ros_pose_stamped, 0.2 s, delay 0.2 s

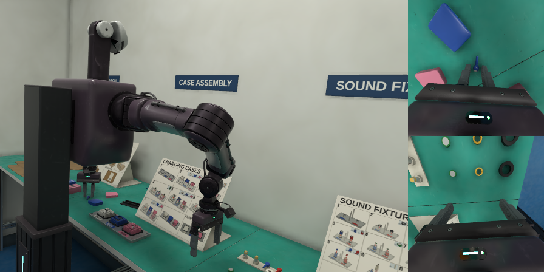R 247 -380 84, 0 0 -100, -100 -2 0, 110. L 266 452 19, 0 0 -100, -76 65 0, 25. Base. Camera -442 -917 550, 76 64 -12, 65 -75 8
right_pose: {position: {x: 0.2471, y: -0.3797, z: 0.0836}, orientation: {x: 0.713, y: -0.701, z: -0.001, w: 0.002}}
right_gripper: {position: 0.1100}
left_pose: {position: {x: 0.2663, y: 0.4519, z: 0.0190}, orientation: {x: -0.417, y: 0.909, z: -0.001, w: 0.000}}
left_gripper: {position: 0.0255}
base: {forward: 0.0000, left: 0.0000, turn_left: 0.000}

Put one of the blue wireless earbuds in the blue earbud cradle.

right_pose: {position: {x: 0.2470, y: -0.3797, z: 0.0836}, orientation: {x: 0.713, y: -0.701, z: -0.002, w: 0.002}}
left_pose: {position: {x: 0.2666, y: 0.4516, z: 0.0158}, orientation: {x: -0.417, y: 0.909, z: -0.001, w: 0.001}}
left_gripper: {position: 0.0115}
base: {forward: 0.0000, left: 0.0001, turn_left: 0.000}
